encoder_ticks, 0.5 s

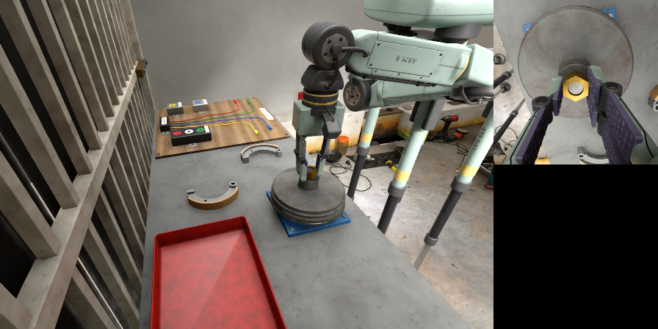R joints -107 111 75 99 67 100 -90, 511 379 107, 0 0 -100, 100 5 0, 26. Torso joints 578. Base. Camera 665 833 427, -3 -83 -55, -100 5 -3
831,3313,2904,3174,2805,3188,1028,26,578,0,0,2048

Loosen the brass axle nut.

831,3320,2909,3170,2800,3185,341,0,577,0,0,2048
